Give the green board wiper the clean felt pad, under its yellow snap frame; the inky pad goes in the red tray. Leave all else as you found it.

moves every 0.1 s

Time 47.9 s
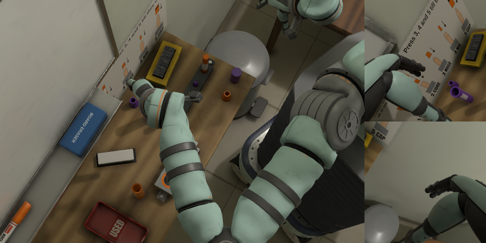C572 R559768405500600500438500578081t513490603i518589604m503590605e597671433 L481760345500600500562500421081t513510603i518411604m503410605e521713258

R501499500 L501498500
hold
L502498501 B500501501
L503498503 B499502502
L502499505 B498502502
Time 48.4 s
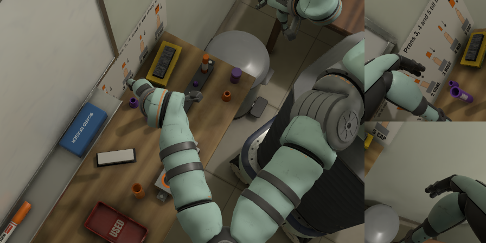C572 R559768405500600500438500578081t513490603i518589604m503590605e596672433 L481759345500600500562500422081t513510603i518411604m503410605e521712257

L502499506500501500500 B498503503
L504498507 B498504504
L504498508500501500500 B498504504
L503498510 B498504505
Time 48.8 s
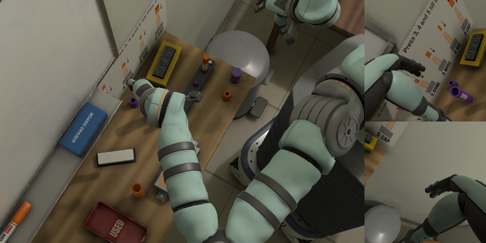C572 R557768402500600500437500577081t513490603i518589604m503590605e595671431 L481760345500600500562500422081t513510603i518411604m503410605e518711257

L504498512500501500500 B497505506
R502498500 L504498513500502501500 B496506506
L504498512 B496507506
L505498513501501500500 B496507507
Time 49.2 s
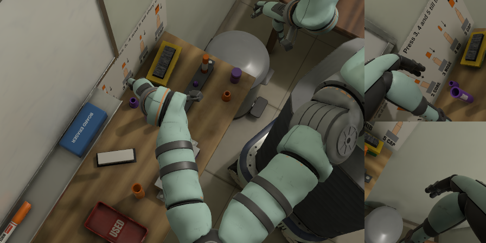C572 R556768398500600500435500576081t513490603i518589604m503590605e592671428 L481760345500600500562500422081t513510603i518411604m503410605e515708256

L505498515501502500500 B496507508
L505498516500502500500 B496508508
L505498517500502500500 B496508508
L505498517 B495508509
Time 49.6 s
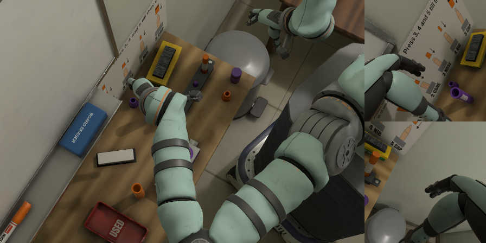C572 R553768392500600500433500575081t513490603i518589604m503590605e589671423 L481760346500600500562500421081t513510603i518411604m503410605e510702256

L506498517500502500500 B495509509
L506498516 B495509509
L505498517500502500500 B495508509
L504497518 B495508509
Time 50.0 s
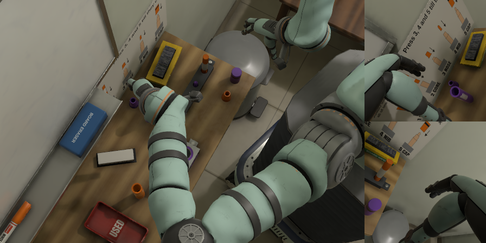C572 R550768386500600500431500573081t513490603i518589604m503590605e585671418 L481760345500600500562500422081t513510603i518411604m503410605e505689259

L505497517501501500500 B496509508
L506498516501502500500 B496509508
L505499516500502500500 B495508509
L505499515500502500500 B495508509
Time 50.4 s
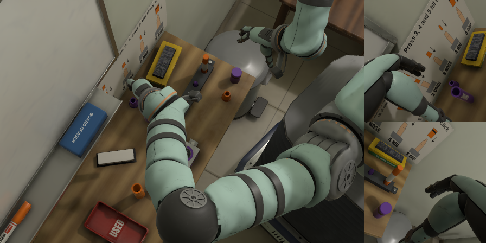C572 R547768380500600500429500571081t513490603i518589604m503590605e582671413 L481760345500600500562500422081t513510603i518411604m503410605e504673267

L506498515 B496508508
L505497515500502500500 B496507507
L504498515 B496507507
L505498513500501500500 B496506506
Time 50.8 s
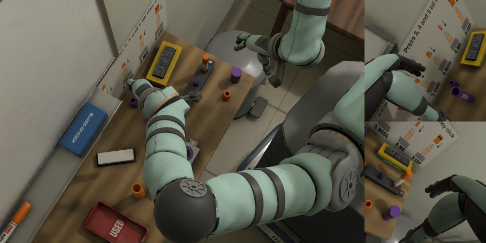C572 R545768375500600500428500569081t513490603i518589604m503590605e579671409 L481760345500600499562499422081t513510603i518411604m503410605e503669270

L504498511501501500500 B497506506
L504498511501501500500 B497505506
L503498509500501500500 B497505505
L503498508 B498504504
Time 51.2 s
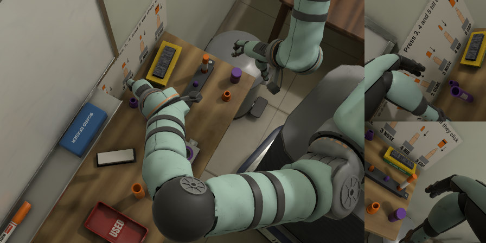C572 R543768372500600500427500568081t513490603i518589604m503590605e576671405 L481759345500600500562500422081t513510603i518411604m503410605e503668271

L503498507500501501500 B499503503
L503498506 B499503503
L503498504
L502498502 B499501501
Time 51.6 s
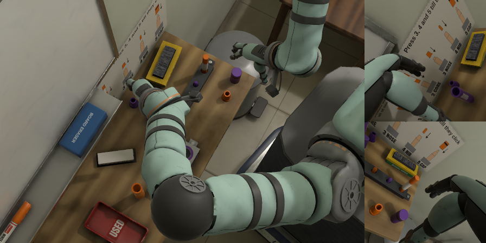C572 R543768370500600500426500568081t513490603i518589604m503590605e575671404 L481760345500600500562500422081t513510603i518411604m503410605e503667271

hold
hold
hold
L501499500
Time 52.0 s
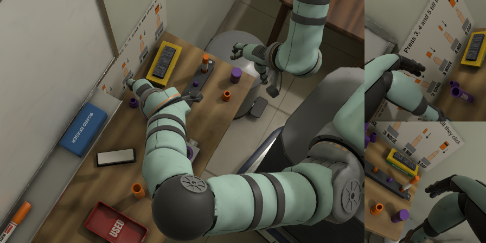C572 R543768370500600500426500567081t513490603i518589604m503590605e575671404 L481759345500600500562500422081t513510603i518411604m503410605e503667271

hold
hold
hold
R496500502499499501500 L504498494502500500500t500496501i500504501m500504500
R488502504498497502500 L507498487505501500500m500505500
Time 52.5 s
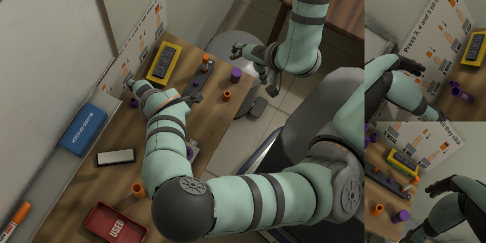C572 R542768370500600499426500567081t513490603i518589604m503590605e575672404 L481760344500600501562501422081t513510604i518412605m503411605e503668269

R478504505497495504500 L510498478508502499500t500496501i500505501m500505500
R469506507495494505500 L513499471510502499500t500494500i500506500m500505500
R462509509493493506500 L517499469513501498500t500494500m500505500
R457511511493493507500 L521500473515501498500i500504500m500505500
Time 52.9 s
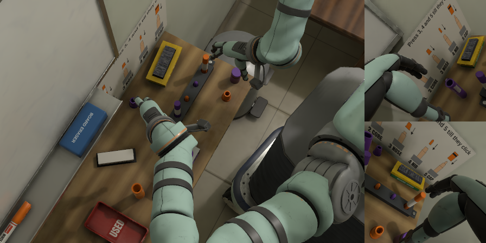C572 R531771372495600493421500561081t513490603i518589604m503590605e576678410 L486760335501599514560510421073t513503605i518419606m503417605e507683243

R455512513493493507500 L521501484514502498500t500495500i500505500m500505500
R455514514492492507500 L518502496511501498500t500494500i500505500m500505500
R457517517491491507500 L515504511508500498500t500494500i500504500m500505500
R460520520491491507500 L512506521506500499500t500495500i500504500m500505500
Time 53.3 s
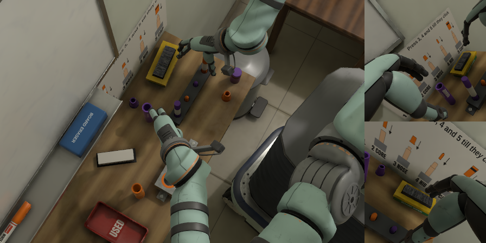C572 R508779378487597479414499550081t513490603i518589604m503590605e576691418 L494761332504594534560525424059t513496604i518425605m504424605e513700230

R471520519492492506500e502524507 L508507527504500499500t500495500i500505500m500505500e483535513
R482518517494493505500e505530510 L506508532t500495500m500505500e481551517
R489516513495494503500 L504510535501500500500t500495500i500505500m500505500e481556526
R494515511496495502500 L501513541501500500500t500496500i500505500m500505500
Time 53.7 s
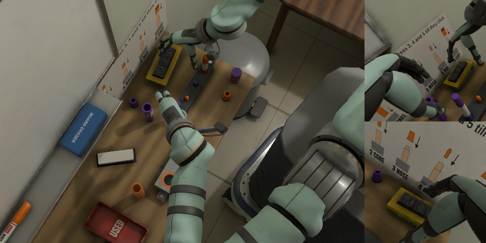C572 R498787385485594468409499541081t513490603i518589604m503590605e578704422 L496766345505593537560527425048t513491604i518430605m504430605e505720238

R498510507498497502500 L498516545t500496500i500505500m500505500
R501503503499499501500 L495518545500501500500t500496500i500505500m500505500
R501499501 L492521542t500496500i500505500m500505500
L489523539t500496500i500505500m500505500
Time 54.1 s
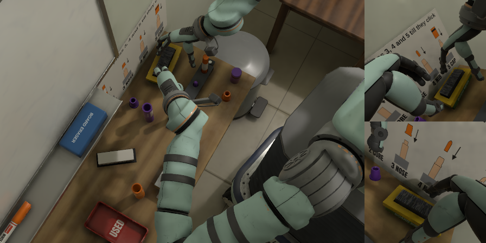C572 R497790387484593466407498538081t513490603i518589604m503590605e579707423 L494775365506593537560527424037t513486604i518437605m504436605e500741257

L487524535500499501500t500496500i500505500m500505500
L486523528t500496500i500505500m500505500
L488519521t500496500i500505500m500505500
L491514513500500500500t500496500i500506500m500505500
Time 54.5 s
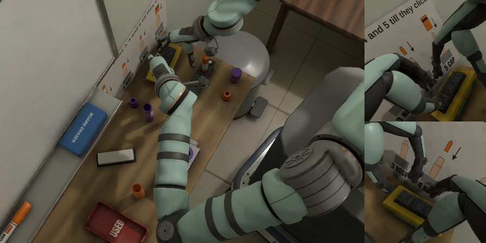C572 R497790387484593466407498538081t513490603i518589604m503590605e579707423 L489785379505593537560527424027t513482604i517443605m504442605e500750270

L494508506t500496500i500506500m500505500
L498503501t500496500i500506500m500505500
Lt500495500i500506500m500505500
Lt500495500i500506500m500505500
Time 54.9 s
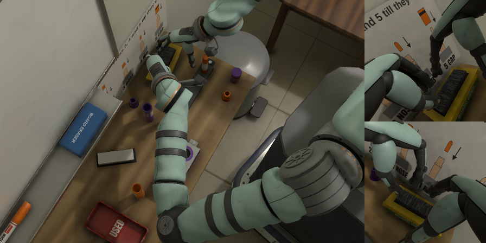C572 R497790387484593466407498538081t513490603i518589604m503590605e579707423 L487788380505593537559527424015t513477605i517450606m504448605e500751272

Lt500495500i500506500m500505500
Lt499495500i500506500m500505500
Lt499495500i500505500m500505500
R503497499 L502497500t500495500m500505500
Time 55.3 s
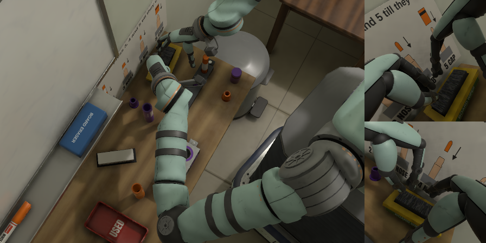C572 R497790387484593466407498538081t513490603i518589604m503590605e579707423 L487788380505593537560527424005t513472605i518455606m504454606e500751272

Lt500495500
Lt500495500
Lt500495500
Lt501490496i499507497m500504498
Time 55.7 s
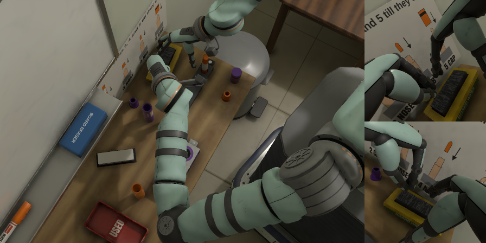C572 R497790387484593466407498538081t513490603i518589604m503590605e579707424 L487788380505593537560527424000t513467605i518457606m504458606e500751272

Lt503475487i498518491m500509495
R498500501 Lt503479490i499515493m500507496
R494503501 Lt502488495i499509496m501503498
R491508502 Lt502499499i500502499m501499500
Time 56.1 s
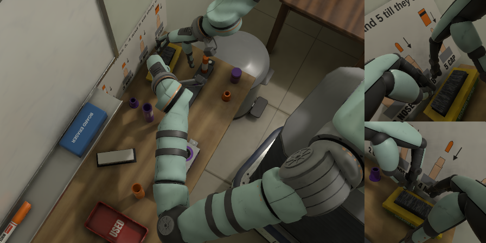C572 R496791387484593466407498538081t513490603i518589604m503590605e578708422 L487788380505593537560527424000t511462603i517459605m503460604e500751272

R489512502 Lt502501500i501501500m501499501
R492515502 L501498500t501500499
R497516501t500502501i500498501m500498500
R501513500t500505501i500495501m500495500
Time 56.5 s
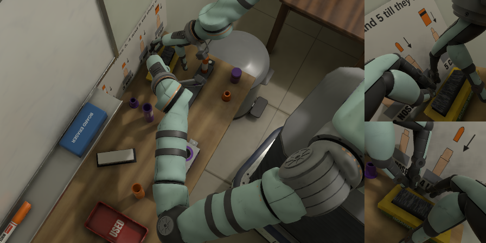C572 R492798388485593466407499538081t513490603i518589604m503589605e576714418 L487788380505593537560527424000t512465603i518458606m504459605e500751272

R502509500m500495500 Li500502499m500501499
R502505500t500506500i500495500m500495500
Rt500506500i500501500m500495500
Rt500505500i500501500m500495500
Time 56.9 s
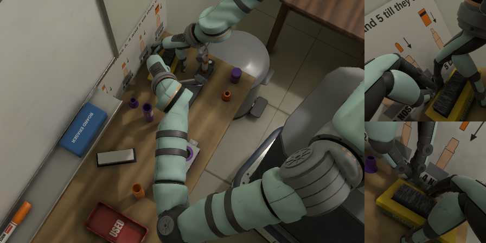C572 R492801388484593466407498538073t513498604i518584605m503583605e576717418 L487788380505593537560527424000t512465603i518458605m503460604e500751272

Rt500506500m500495500
Rt500506500m500495500 L504500503
Rt500506500m500495500 L507501508
Rt500506500m500495500 L508505511t501497500
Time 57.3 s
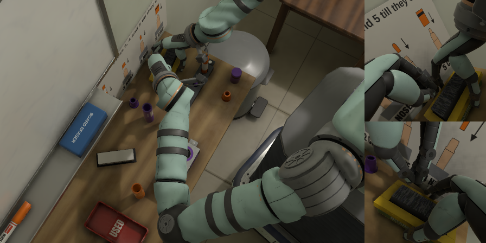C572 R492801388484593466407498538064t513504604i518585605m504577605e576717418 L488788382505593537560527424000t512465603i518458605m503460604e501752273

Rt500506500m500495500 L508510512
Rt500501500m500499500 L507511509
Rt501516499i500489502m500495500 L504510504
Rt502534493i499476502m500488499 L502509500500499500500
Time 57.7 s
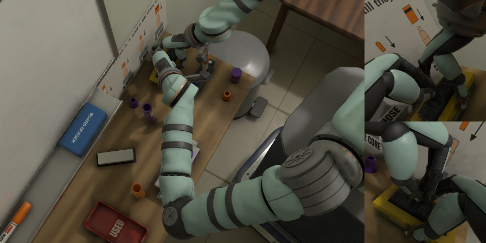C572 R492801388484593466407498538059t513508604i518582606m503576605e576717418 L490793385505593537560527424000t512465604i518458605m503459605e503756277

Rt504547483i499466498m500482496 L501507499
Rt503543484i499471498m500479496 L501506500
Rt504544482i499470496m501477495 L501508500
R501497500 L501511499499500500500t501492497i499506498m500501500
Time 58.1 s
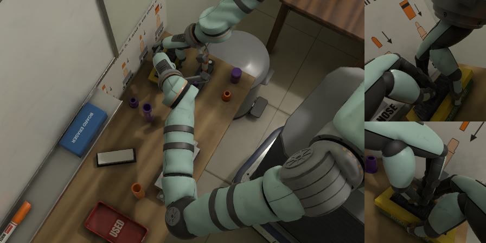C572 R492801388484593466407498538052t513512605i517576607m503576605e576717417 L490795386505593538560527425000t512464604i518457605m504460603e504758277

R501496500i500470496 L501513499t503476487i498518491m501507497
R501495500 L501514499t506464475i496528483m501512494
R501493500 Lt507463472i496530480m500512494
R500492500 Lt507464473
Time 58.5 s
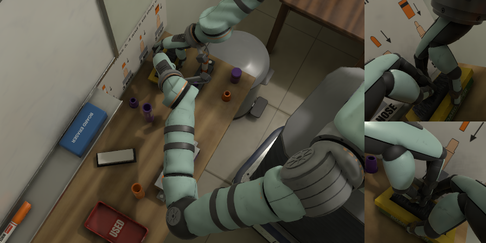C572 R492801388485593466408499538052t513512605i517577606m503576605e576717417 L490796386504593537560528425000t512461602i518462604m504460601e504758277

R500491501 Li497525482m500512495
R501490501 Li497524483
R501493500
R500496500
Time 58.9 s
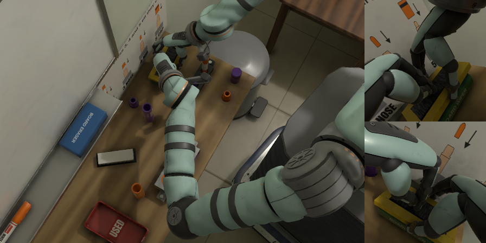C572 R492798388484593466408498538052t514511605i518576606m504576605e576715418 L490796386504593537560528425000t512460602i517463603m504460601e504758278

R500497500
R500497500
Rt502544481
hold
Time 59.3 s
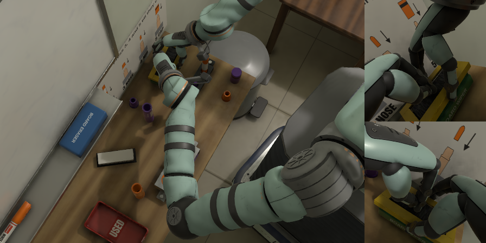C572 R492797388484593466408498538052t514511605i518576606m504576605e576714418 L490796386504593537560528425000t512460602i517463603m504460601e504758278

hold
hold
hold
R498500501
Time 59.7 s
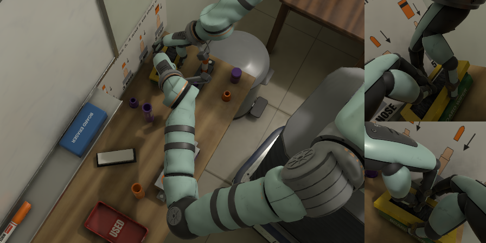C572 R492797388484593466407498538052t511511604i518576606m504576605e576714418 L490796386504593537560528425000t512460602i517463603m504460601e504758278

hold
hold
hold
Rt505542484i499474497m500481497 L501507499t507467476i497522485m501512496e500499500
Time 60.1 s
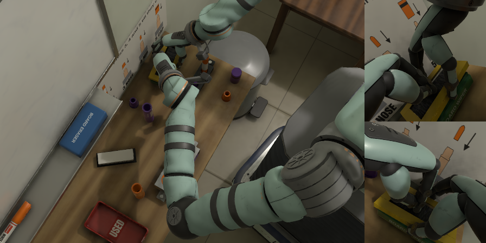C572 R492797388484593466408498538052t511511604i518576606m504576605e575714418 L490796386504593537560528425000t512460602i517463603m504460601e504758278

R500498500t505536489i499479498m500483497 L501502499t506472482i498518489m500509498
R500492500t504531492i499483499m500485498 L500495499t505476486i498515491m500508499
R501485501t503527494i500485500 L501487498t505478487i498513492m500506499
R507481505t502525495i500487500 L502476499t503488494i499504498m499500501
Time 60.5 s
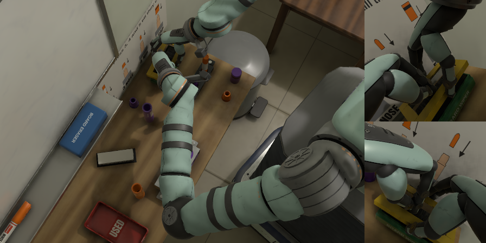C572 R491795389484593466408498538053t513511604i518576606m504576605e576711418 L490794385505593536560526425000t511462603i517463603m505461603e503756277

R514481509t501523495i500488500m500486498 L502469498t502509501i501485503m499484503
R523486520501500500500t501522496i500490500m500487498 L497470489t502527503i501475503m500474503
R532493529t501522496 L493476482t502528503i501475501m500480502
R537500533t501521497i500491501m500488499 L496487487499499500500i500482499m500485500
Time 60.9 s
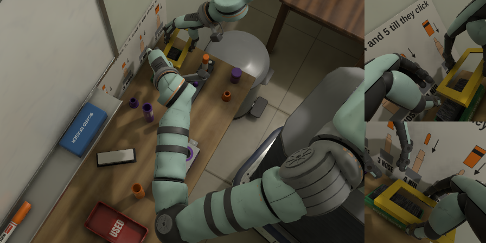C572 R502789399484593467408497538054t513510604i518576606m503576605e583706429 L488781380505593536560526425032t513483605i518439606m503438606e499749273

R539506534 L500497497497497501500
R538508532499500500500t500520497 L502502504495493501500
R533508527e535514524 L504504506493491501500
R524506520e528515517 L505506508492489500500
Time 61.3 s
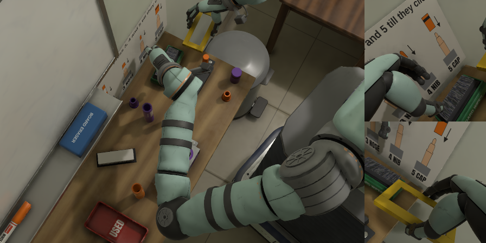C572 R517792412484593466408498538054t513510605i518576606m503576605e599709442 L489783381501596529568521430042t513488605i518433605m503433605e500751276

R516504513e519511510 L504507509491487500500
R508502506 L504507508490487500500
R503500501499500500500 L504506507490487499500e505507533
L505506508490486498500e506506534
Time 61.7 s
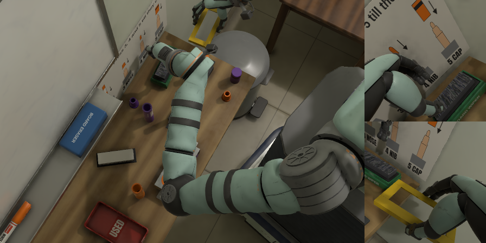C572 R520793414484593466408498538054t513510605i518576606m503576605e605712445 L490787385498599514581510443043t513488605i518433605m503433605e502756289

L505506508490487498500
Rt500519497i500492500 L504505506491488499500
L503504505493490499500
L502502504495493499500
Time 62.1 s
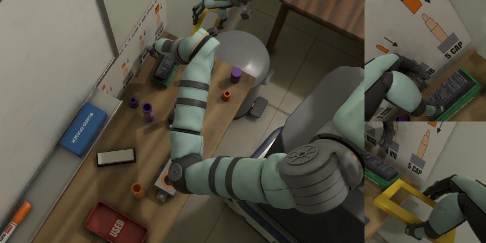C572 R520794414484593466408498538054t513510605i518576606m503576605e605712445 L491789387499600502590502457043t513488605i518433605m503433605e506759301

L501501502497495499500
hold
hold
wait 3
R502499499
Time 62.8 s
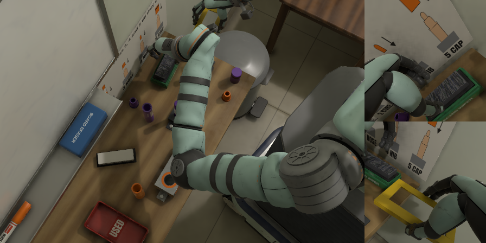C572 R520794414484593466408498538054t513510605i518576606m503576605e605712445 L491790388500600500591500459043t513488605i518433605m503433605e507759304

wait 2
R501498499
hold
L501499499
L500503499
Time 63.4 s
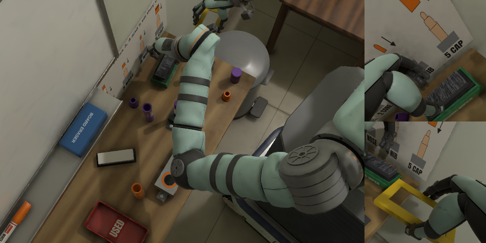C572 R520793414484593466408498538054t513510605i518576606m503576605e605712445 L491790388500600500591500459043t513488605i518433605m503433605e507760304

L500507500499501500500
L501511500
L501514500500501500500t500496500i500502500m500503500
L500513500t500494500i500505500m500505500
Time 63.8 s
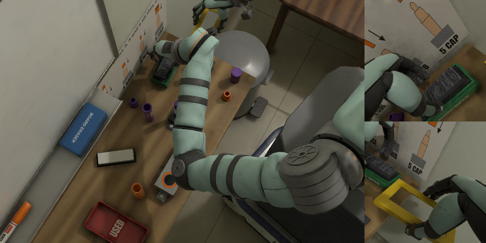C572 R520794414484593466408498538054t513510605i518576606m503576605e605712445 L491795388500600499591500458042t513488605i518434605m503433605e507760304

L500509499t500494500m500505500
L501504499t500495500i500504500m500505500
Lt500495500i500504500m500505500
Lt500496500i500504500m500505500
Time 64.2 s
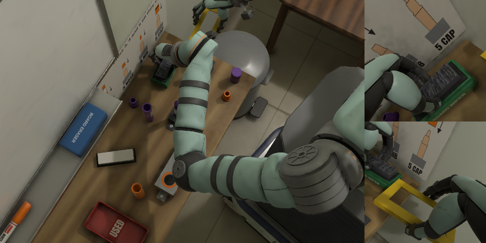C572 R520794414484593466408498538054t513510605i518576606m503576605e605712445 L491798388500600499591500458030t513482605i518438605m503439605e508761303

Lt500495500i500504500m500505500
Lt500498499i499500500m500501499
Lt500494499i500502500m500502499
Lt501490498i500504499m500503499
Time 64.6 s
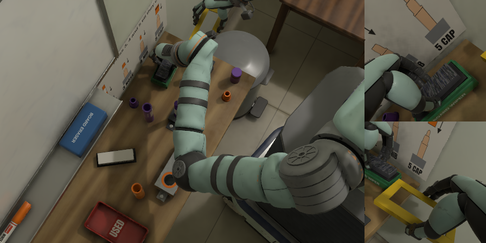C572 R520794414484593466408498538054t513510605i518576606m503576605e605712445 L491798388500600499591500458027t513480605i518440605m503441605e508761303

Lt501488497i500506498
L501497499m500504498
L501491499i500507498m501506498
L501484499500501500500i500507499
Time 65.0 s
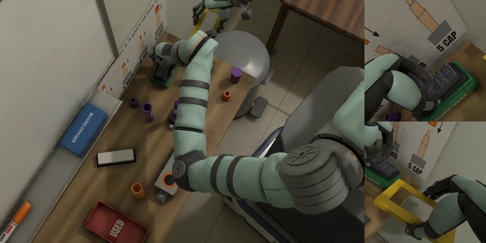C572 R520794414484593466408498538054t513510605i518576606m503576605e605712445 L491797388500600500591500458026t513479604i518441605m503441605e508761303

L501476494500505500500e491492494
L501470486500510500500e486488484
L500468476500514500500
Rt499519497i499492501m501489499 L499469467500517500500
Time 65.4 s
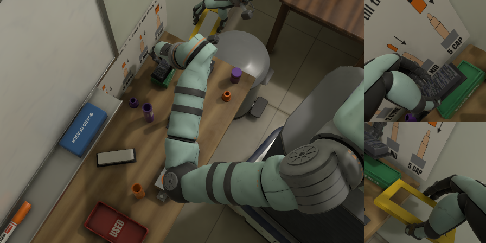C572 R520794414484592465408498538054t513510605i518576606m503576605e605712445 L491784380500600500582500443025t513479604i518441605m504441605e503756296

L497473461500519500500
L495478457499519499500
L493482455499519499500
L491486453500519499500
